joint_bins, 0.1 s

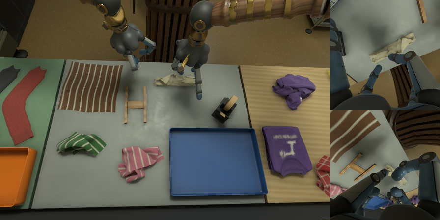R joints 76 74 -126 139 55 -67 -27, 381 -203 141, 2 24 -97, -14 96 24, 15, tips 0 0 179, 34 0 132, 0 34 133, -34 0 132. L joints 21 91 -125 125 70 -62 -145, 429 25 142, -1 2 -100, 27 -96 -2, 35, tips 0 27 179, 146 0 158, 0 -27 179, -146 0 158. Torso joints 477. Base. Camera 890 -125 800, -37 7 -93, 1 100 7

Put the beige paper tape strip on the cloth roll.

129 125 127 130 123 125 136 19 128 128 128 128 128 128 128 128 128 128 128 128 128 131 132 125 139 125 125 45 128 128 128 128 128 128 128 128 128 128 128 128 128 128 128 128
